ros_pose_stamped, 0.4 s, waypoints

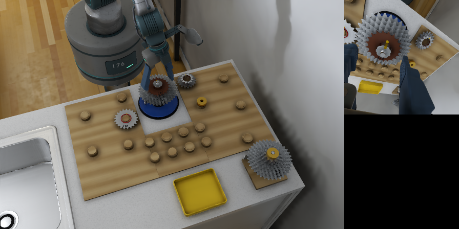R 449 86 144, 20 16 -97, -5 99 16, 90. Base. Camera 1186 -298 1160, -48 26 -84, 47 88 0
pose: {position: {x: 0.4488, y: 0.0857, z: 0.1439}, orientation: {x: -0.015, y: 0.991, z: 0.082, w: 0.103}}
gripper: {position: 0.0900}
base: {forward: 0.0000, left: 0.0000, turn_left: 0.000}

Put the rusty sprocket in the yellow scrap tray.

pose: {position: {x: 0.4510, y: 0.0834, z: 0.1160}, orientation: {x: -0.010, y: 0.991, z: 0.085, w: 0.105}}
base: {forward: -0.0001, left: 0.0000, turn_left: 0.000}
